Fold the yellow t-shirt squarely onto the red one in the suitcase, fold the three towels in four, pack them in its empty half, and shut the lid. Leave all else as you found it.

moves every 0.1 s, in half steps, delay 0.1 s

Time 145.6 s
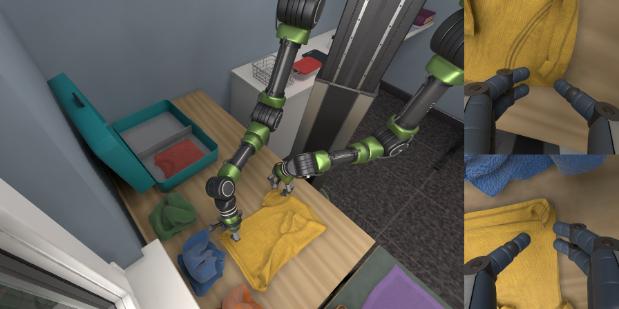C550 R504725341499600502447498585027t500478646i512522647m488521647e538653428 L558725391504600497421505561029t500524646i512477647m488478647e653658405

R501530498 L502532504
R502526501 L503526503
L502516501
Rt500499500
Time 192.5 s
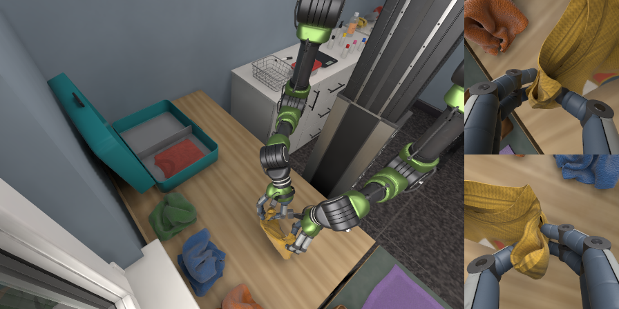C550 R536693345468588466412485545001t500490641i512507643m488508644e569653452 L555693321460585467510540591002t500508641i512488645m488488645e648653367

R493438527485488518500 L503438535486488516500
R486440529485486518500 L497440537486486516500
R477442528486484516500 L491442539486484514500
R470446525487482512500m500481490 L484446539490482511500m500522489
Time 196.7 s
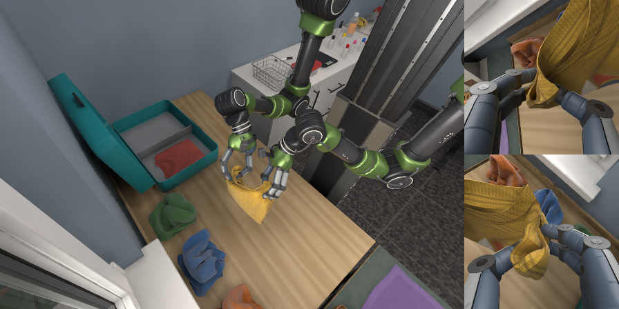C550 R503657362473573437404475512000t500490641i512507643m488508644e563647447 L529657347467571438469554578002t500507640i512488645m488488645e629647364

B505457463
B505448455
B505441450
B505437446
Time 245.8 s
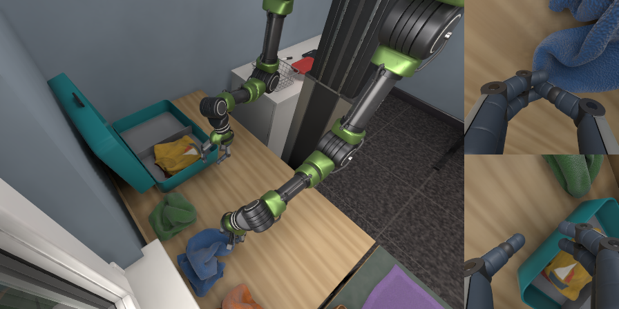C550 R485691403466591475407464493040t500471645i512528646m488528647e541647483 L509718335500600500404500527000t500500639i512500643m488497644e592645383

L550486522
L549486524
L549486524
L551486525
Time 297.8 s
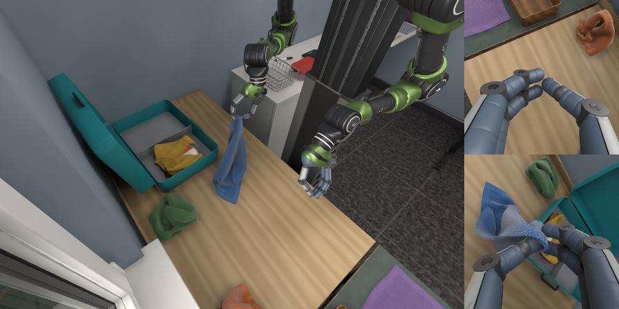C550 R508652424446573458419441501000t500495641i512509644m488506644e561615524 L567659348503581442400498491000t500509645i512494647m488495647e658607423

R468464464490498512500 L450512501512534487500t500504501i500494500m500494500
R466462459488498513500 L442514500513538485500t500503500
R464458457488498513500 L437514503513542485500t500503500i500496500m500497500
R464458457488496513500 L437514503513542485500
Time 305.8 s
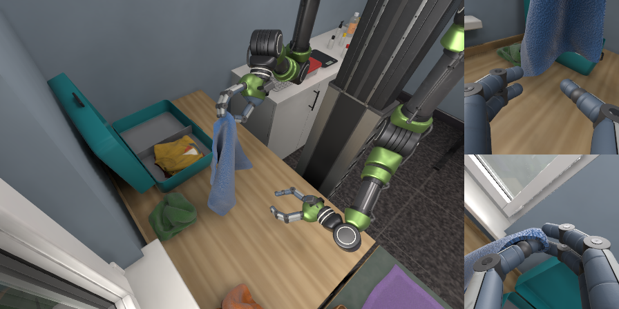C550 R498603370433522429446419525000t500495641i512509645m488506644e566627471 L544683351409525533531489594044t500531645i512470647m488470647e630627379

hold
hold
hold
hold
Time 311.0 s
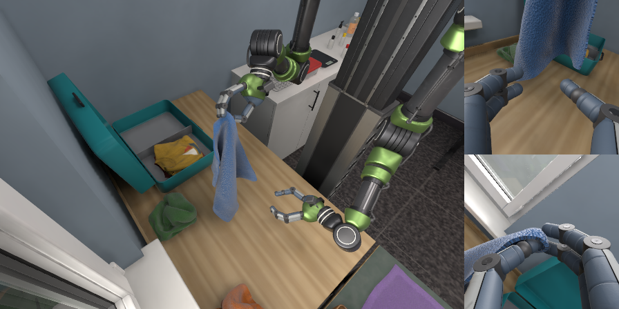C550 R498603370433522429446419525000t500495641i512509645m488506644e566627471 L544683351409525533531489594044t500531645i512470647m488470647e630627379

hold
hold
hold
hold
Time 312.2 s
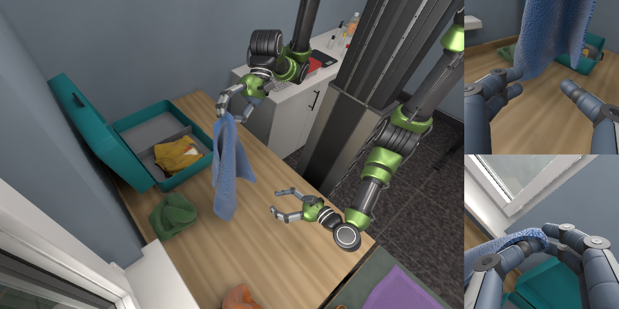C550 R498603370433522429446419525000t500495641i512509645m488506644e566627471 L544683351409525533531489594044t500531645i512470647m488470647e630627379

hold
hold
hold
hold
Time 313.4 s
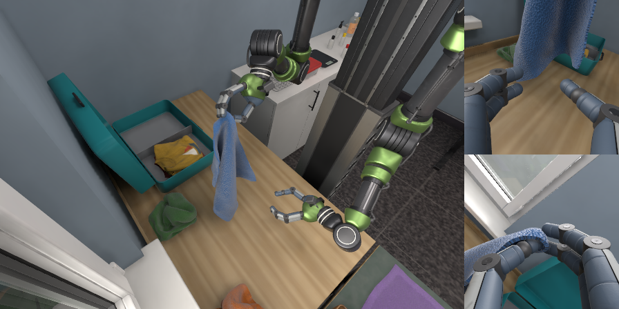C550 R498603370433522429446419525000t500495641i512509645m488506644e566627471 L544683351409525533531489594044t500531645i512470647m488470647e630627379

hold
hold
hold
hold
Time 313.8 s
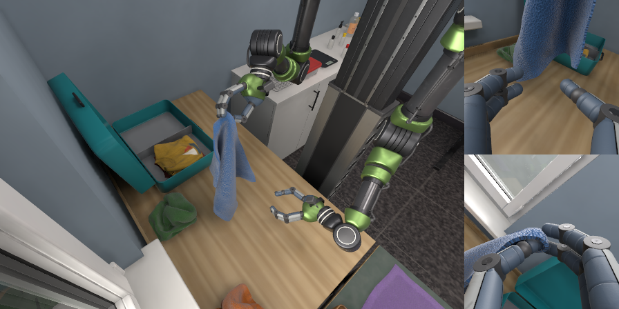C550 R498603370433522429446419525000t500495641i512509645m488506644e566627471 L544683351409525533531489594044t500531645i512470647m488470647e630627379

hold
hold
hold
hold
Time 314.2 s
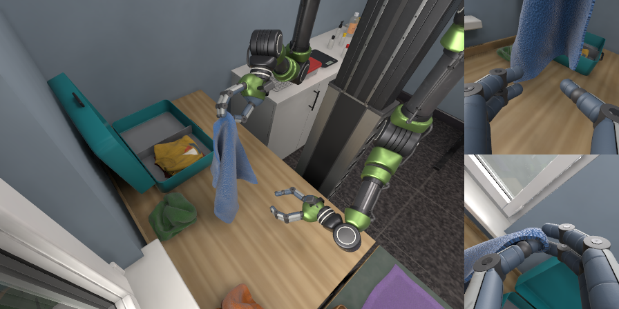C550 R498603370433522429446419525000t500495641i512509645m488506644e566627471 L544683351409525533531489594044t500531645i512470647m488470647e630627379

hold
hold
hold
hold
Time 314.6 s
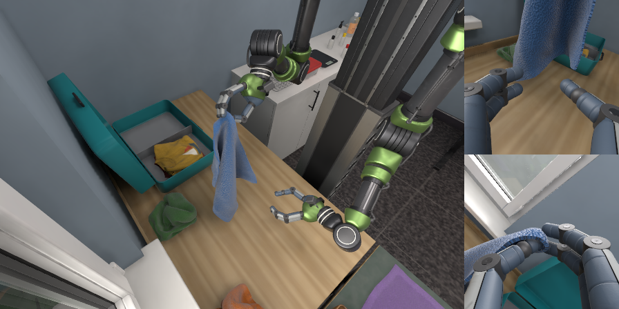C550 R498603370433522429446419525000t500495641i512509645m488506644e566627471 L544683351409525533531489594044t500531645i512470647m488470647e630627379

hold
hold
hold
hold
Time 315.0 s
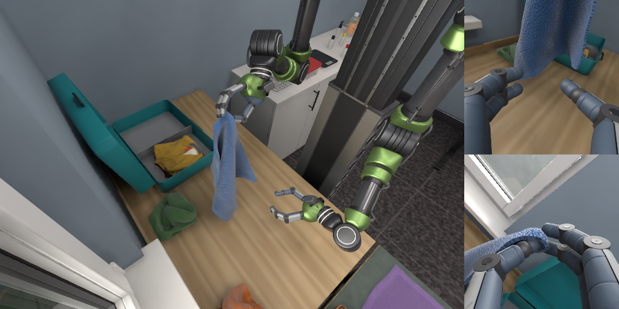C550 R498603370433522429446419525000t500495641i512509645m488506644e566627471 L544683351409525533531489594044t500531645i512470647m488470647e630627379

hold
hold
hold
hold
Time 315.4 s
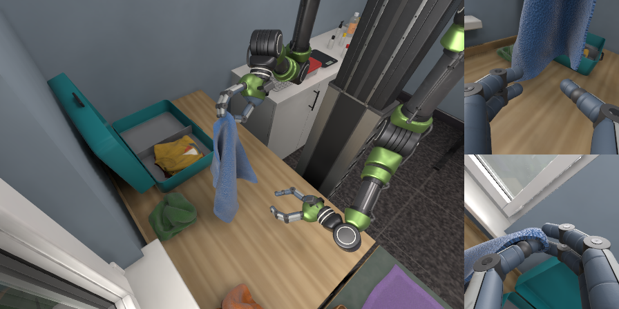C550 R498603370433522429446419525000t500495641i512509645m488506644e566627471 L544683351409525533531489594044t500531645i512470647m488470647e630627379

hold
hold
hold
hold
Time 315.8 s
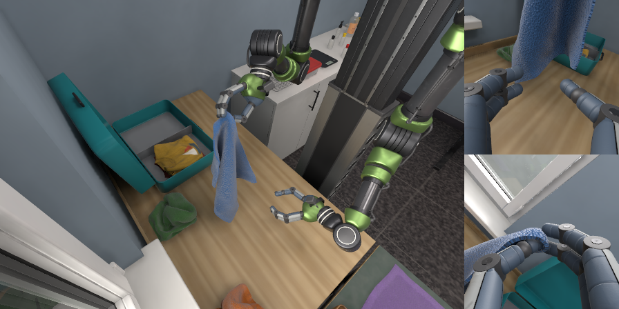C550 R498603370433522429446419525000t500495641i512509645m488506644e566627471 L544683351409525533531489594044t500531645i512470647m488470647e630627379

hold
hold
hold
hold
L500498515498500501500
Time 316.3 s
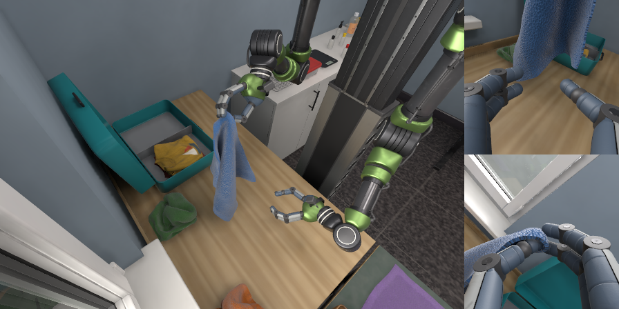C550 R498603370433522429446419525000t500495641i512509645m488506644e566627471 L544683351409525533531489594044t500531645i512470647m488470647e630627379

L500496529497502503500m500501500
L499494546494504507500
L500494556493506508500t500499500i500501500
L499492562491506510500
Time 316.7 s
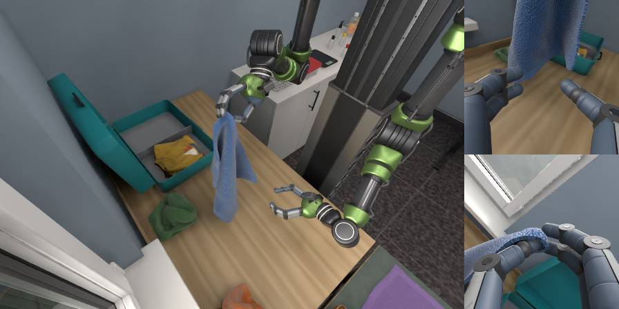C550 R498603370433522429446419525000t500495641i512509645m488506644e566627471 L544682357409524534533492594044t500531645i512470647m488470647e632627382

L496494565491506510500m500501500
L490494564491506510500t500499500
L483498560493506508500i500501500
L473502550496504507500t500499500
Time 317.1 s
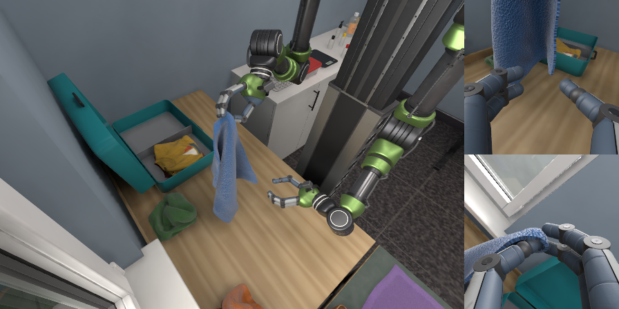C550 R498603370433522429446419525000t500495641i512509645m488506644e566627471 L542682367409521536536499593042t500530646i512471647m488471647e636627386

L467504542m500501500
L461506533t500499500
L464506525
L473506515
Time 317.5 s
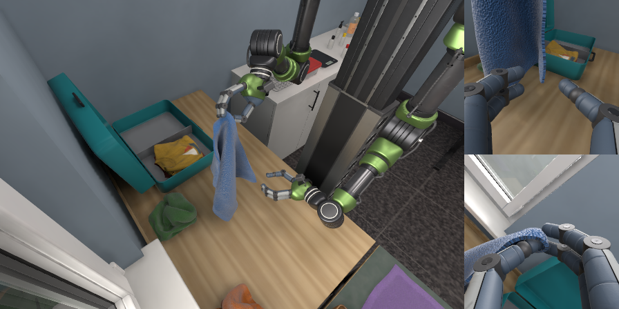C550 R498603370433523429446419525000t500495641i512509645m488506644e566627471 L536682373409520536537500593041t500529646i512471647m488472647e636627384

hold
hold
hold
hold
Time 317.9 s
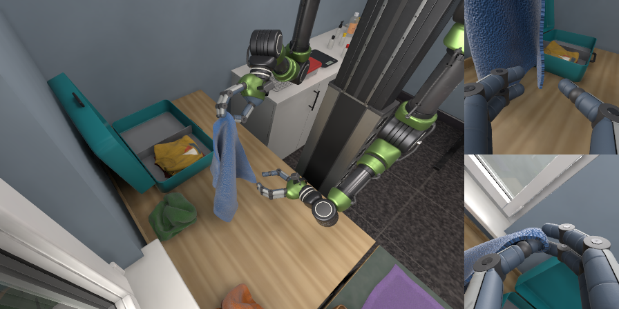C550 R498603370433523429446419525000t500495641i512509645m488506644e566627471 L534683373409520536537500593041t500529646i512471647m488472647e636627383

hold
hold
L503498503
hold
hold
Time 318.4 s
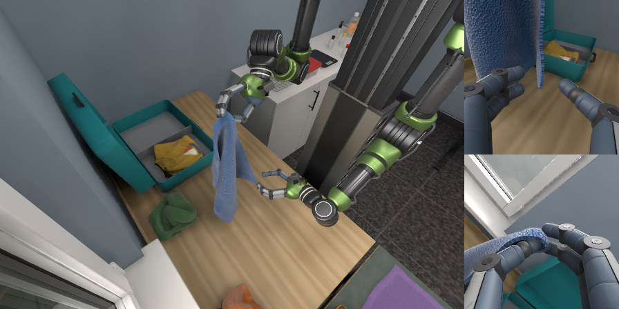C550 R498603370433523429446419525000t500495641i512509645m488506644e566627471 L535683373409520536537500593041t500529646i512471647m488472647e636627384

hold
hold
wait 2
L497500503i500501500
L490502507t500499500m500501500
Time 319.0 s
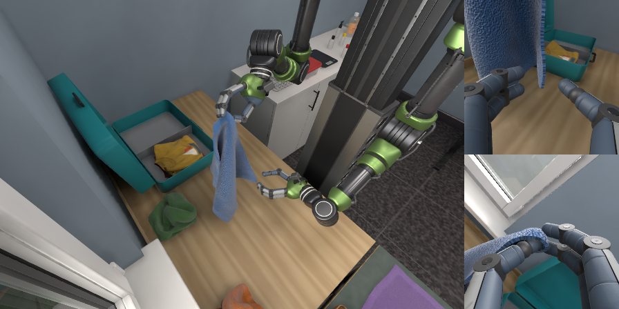C550 R498603370433523429446419525000t500495641i512509645m488506644e566627471 L535683374409520536537500593041t500529646i512471647m488472647e636627384

L478504512
L470506516i500501500
L463508519t500496499i500504499m500504499
L463508519t500499500i500501500m500501500
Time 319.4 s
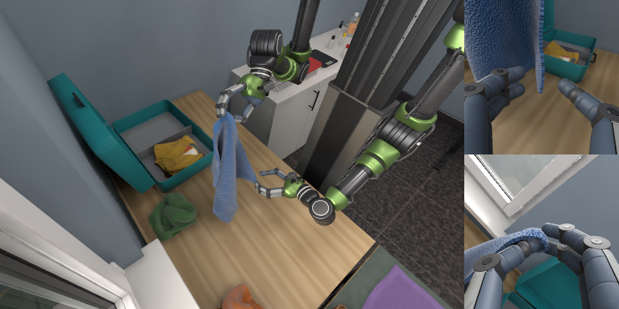C550 R498603370433522429446419525000t500495641i512509645m488506644e566627471 L531684375409520536537500593039t500528645i512472647m488472647e634627382

L466506515t500499500i500501500m500501500
L475504514
L485502508
hold
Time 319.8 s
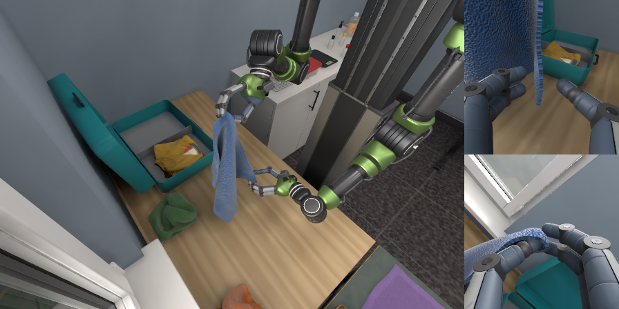C550 R498603370433523429446419525000t500495641i512509645m488506644e566627471 L526685378409520536537500593036t500527645i512474647m488474647e631627379

hold
Lt500497500i500504500m500504500
Lt500493499i500506499m500506499
Lt500497500i500503500m500503500
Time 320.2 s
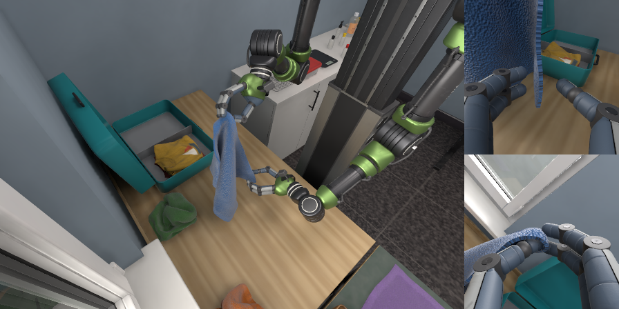C550 R498603370433522429446419525000t500495641i512509645m488506644e566627471 L525685378409520536537500593031t500525645i512476647m488476647e631627379

Lt500492498i500507498m500506498
Lt500486495i500512496m500512496
Lt500499500i500502500m500502500
Lt500493498i500506499m500507499
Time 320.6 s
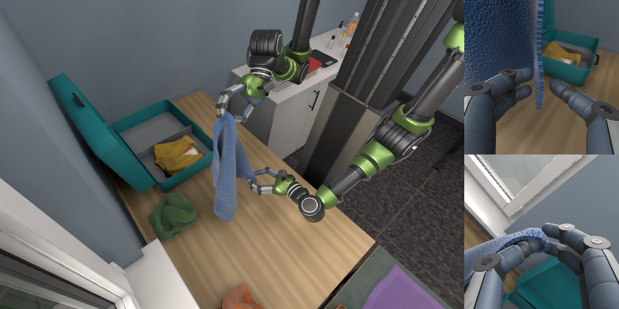C550 R498603370433522429446419525000t500495641i512509645m488506644e566627471 L525685378409520536537500593012t500514642i512485644m488485644e631627379

Lt500506503i500495502m500495502
Lt500501502i500501501m500501501
Lt500502502m500499501
Lt500491497i500508498m500508498
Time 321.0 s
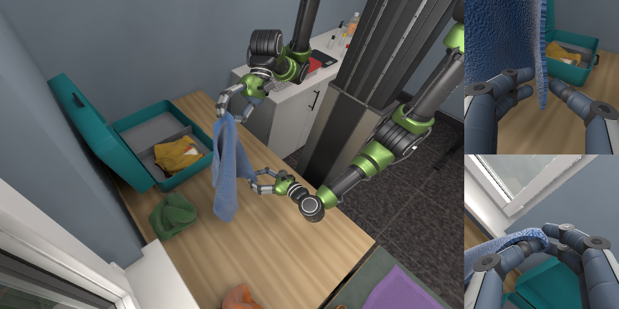C550 R498603370433522429446419525000t500495641i512509645m488506644e566627471 L525685378409520536537500593017t500517645i512484646m488483646e631627379

Lt500497499i500502500m500502500
Lt500490497i500507498m500507498
Lt500503502i500498501m500498501
Lt500491496i500508497m500508497
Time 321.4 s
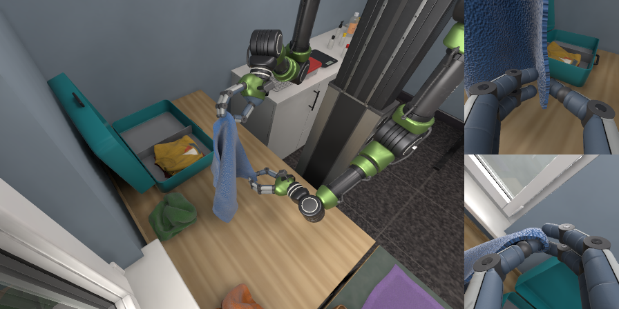C550 R498603370433522429446419525000t500495641i512509645m488506644e566627471 L525685378409520536537500593004t500510643i512489645m488489645e631627379

Lt500481490i500516493m500516493
Lt500474485i500521490m500521490
Lt500477486i500520490m500520491
Lm500519491
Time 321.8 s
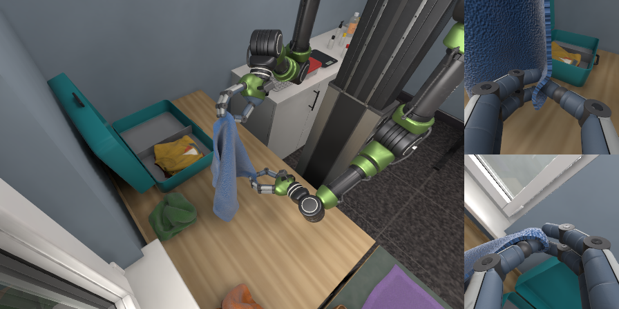C550 R498603370433522429446419525000t500495641i512509645m488506644e566627471 L525685378409520536537500593000t500506641i512491644m488493643e631627379

Lt500478486i500521490
Lm500518491
hold
hold
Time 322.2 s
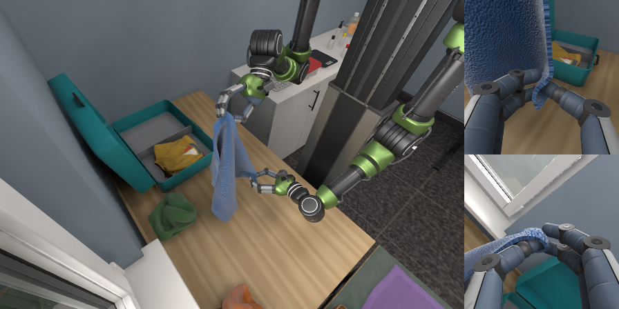C550 R498603370433522429446419525000t500495641i512509645m488506644e566627471 L525685378409520536537500593000t500506641i512491644m488493644e631627379

hold
hold
hold
hold
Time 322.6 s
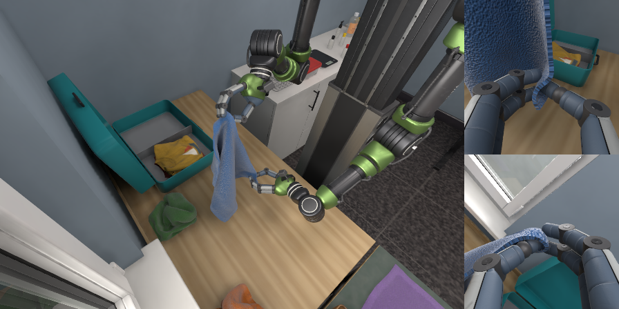C550 R498603370433522429446419525000t500495641i512509645m488506644e566627471 L525685378409520536537500593000t500506641i512492644m488493644e631627379

hold
hold
hold
hold
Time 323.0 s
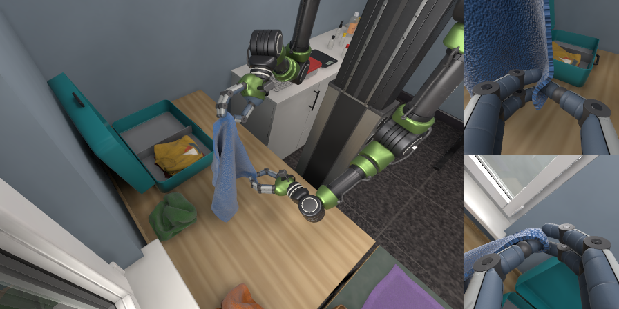C550 R498603370433522429446419525000t500495641i512509645m488506644e566627471 L525685378409520536537500593000t500506641i512492644m488493644e631627379

hold
hold
hold
hold
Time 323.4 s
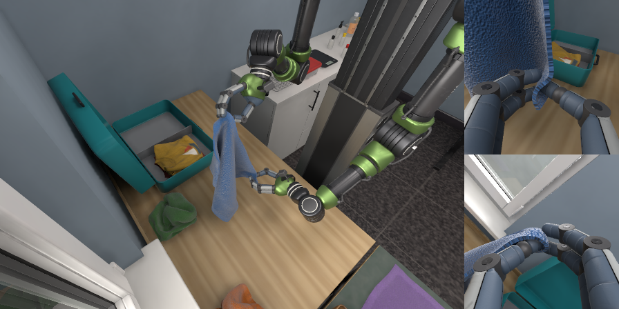C550 R498603370433522429446419525000t500495641i512509645m488506644e566627471 L525685378409520536537500593000t500506641i512492644m488493644e631627379

hold
hold
hold
hold
hold
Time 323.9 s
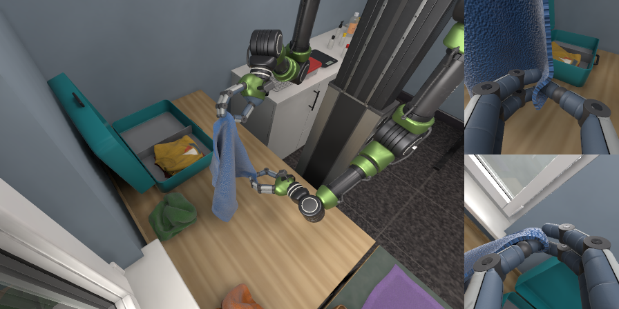C550 R498603370433522429446419525000t500495641i512509645m488506644e566627471 L525685378409520536537500593000t500506641i512492644m488493644e631627379

hold
hold
hold
hold
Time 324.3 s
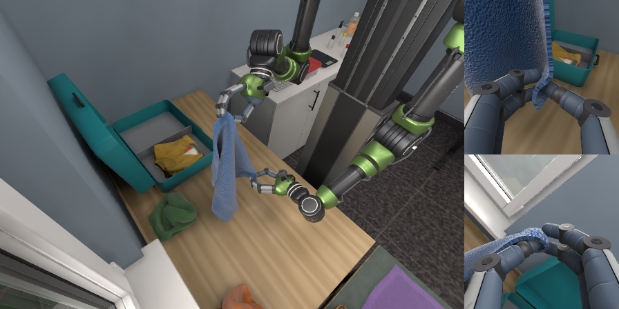C550 R498603370433522429446419525000t500495641i512509645m488506644e566627471 L525685378409520536537500593000t500506641i512492644m488493644e631627379

hold
hold
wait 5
R504506509502500499500 L508492494494498498500
R506514516 L515486485489498495500
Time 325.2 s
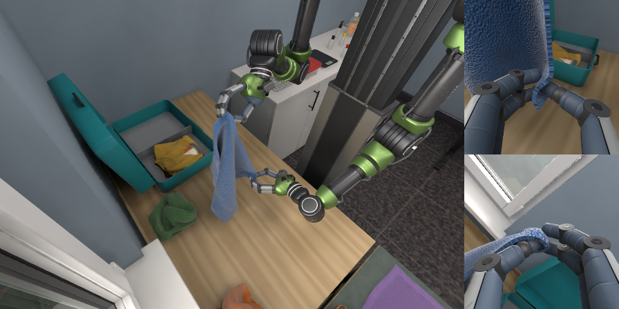C550 R498603370433522429446419525000t500495641i512509645m488506644e566627471 L525685378409520536537500593000t500506641i512492644m488493644e631627379

R507524525507500496500 L523478478482494491500
R508528529510502495500 L529474473476494489500
R509534534512502493500 L534470468471492485500
R510536536512502493500 L535466464469490485500m500518490
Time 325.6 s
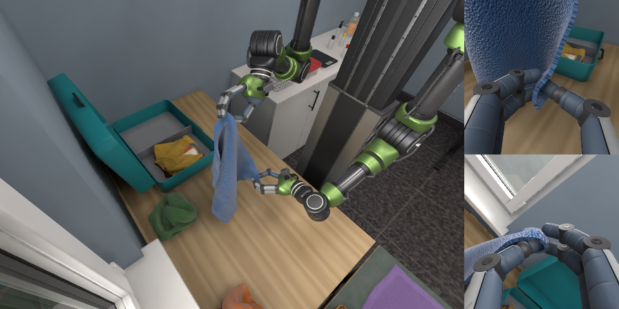C550 R499607374434527430445420522000t500495641i512509645m488506644e568627474 L529682374409527532535507593000t500506641i512492644m488494644e638627384

R510538536512502493500 L536466462469490485500
R510540538513502491500 L536466462469490485500
R510538538513502491500 L536466462468490487500
R510538538513502491500 L536466462469490485500
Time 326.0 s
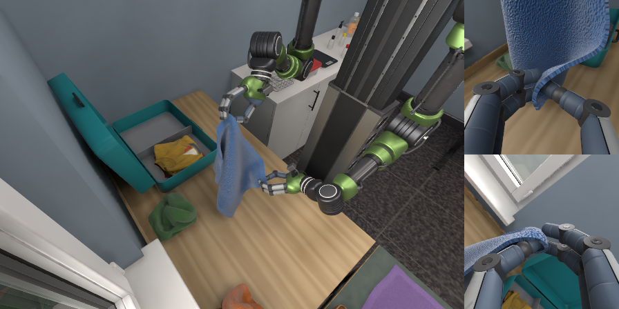C550 R500613379434534433442421517000t500495641i512509645m488506644e571626478 L534677368411540521531520593000t500506641i512492644m488494644e645625390

R512538537512502493500 L536466462470490487500
R512540537512502493500 L535466464471492485500
R512540537510500493500 L537466467473492486500
R514542539510500493500 L536464469473490486500
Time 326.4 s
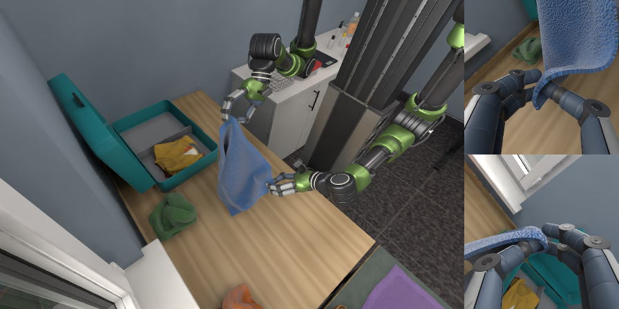C550 R501620385435541436438422512000t500495641i512509645m488506644e575625481 L540672362413549510529533590000t500506641i512492644m488494644e649624394

R516542538511500491500 L537464473475490486500
R518542539511500491500 L536462475477490487500
R518542539511500491500t500523486 L536462475479490486500
R518544539511498491500 L536460475479488486500
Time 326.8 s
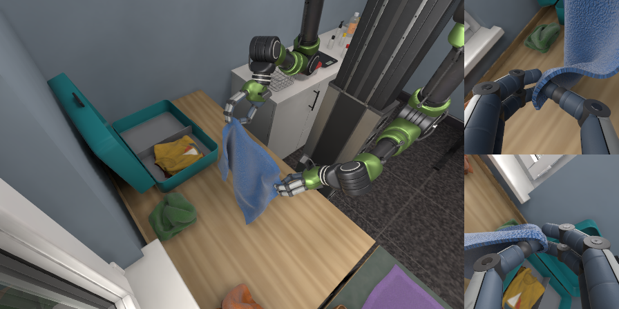C550 R504627391437548438435425508000t500495641i512509645m488506644e579624485 L545667357417556498527543586000t500505641i512492644m488494644e653622398

R518544539511498491500m500482490 L536462475479488486500
R518544539510498493500 L536462475479488488500
R518544539510500493500m500481490 L536462475479490488500
R519542537510500493500 L536462477479490488500
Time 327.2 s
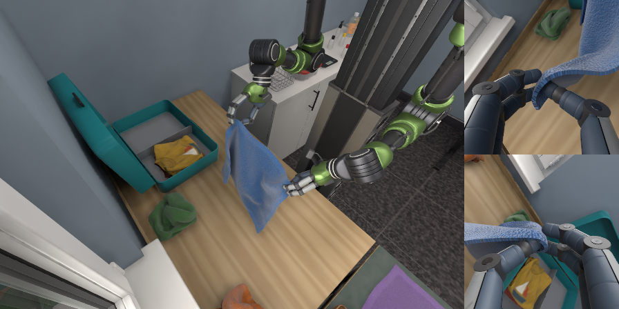C550 R506634397440554441431427503000t500495641i512509645m488506644e584622488 L551661352422561487526550583000t500505641i512492644m488494644e657620401

R519542537511500491500 L534460475479490486500
R519542537511500491500i500478489 L536462477479490486500
R520544539511498491500 L536462477479488486500
R520544539511498491500 L536464477479488488500
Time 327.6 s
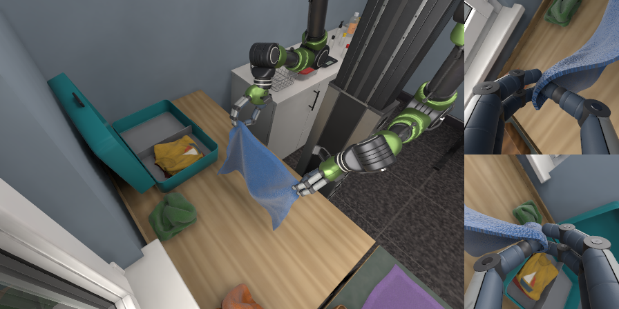C550 R509641403443560444428431498000t500495641i512509645m488506644e589620491 L557655348428565476525558578000t500505641i512492644m488494644e659619402

R522540540511498491500 L537468481479490488500
R524536538510500493500 L541476489481490486500
R529530537510500493500 L542486500487494486500
R533526539510502495500t500523485 L545496509495496488500
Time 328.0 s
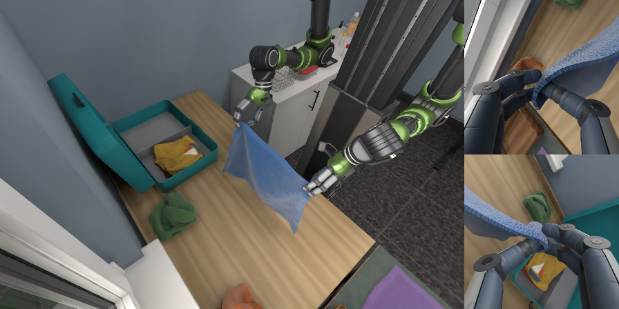C550 R513647409447566447425434494000t500495641i512509645m488506644e594618493 L563650345434567464525564572000t500505641i512492644m488494644e663617404

R535522537510502495500 L545504517499498489500
R535518537510502495500 L543510523501498490500
R534514533 L541512524500498492500
R529510529505500497500 L536510521502498494500
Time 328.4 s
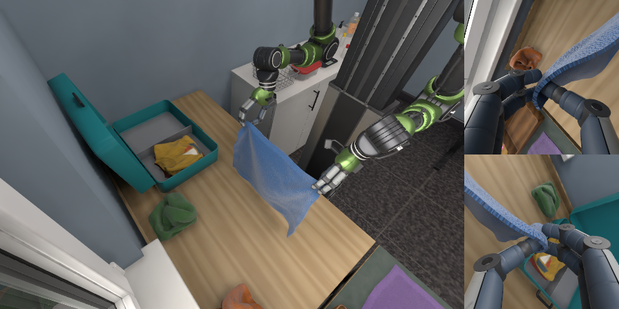C550 R518651415448570451423437491000t500495641i512509645m488506644e598614497 L570651348439570463528563572000t500505641i512492644m488494644e668614407

R521508521 L525508514
R511504512502500499500
R503502503 L503502503501500498500
hold
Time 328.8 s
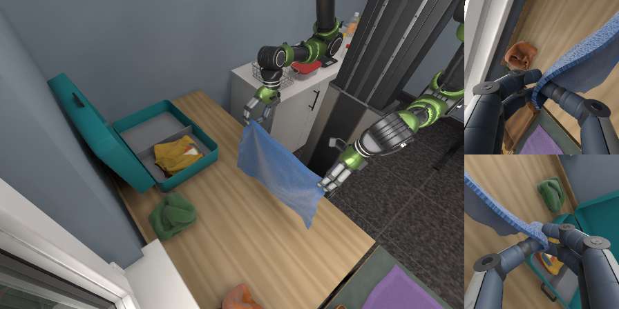C550 R522652418449571452422438490000t500495641i512509645m488506644e600612500 L574652350441571463529562573000t500505641i512492644m488494644e671612409

L498500499
hold
hold
hold
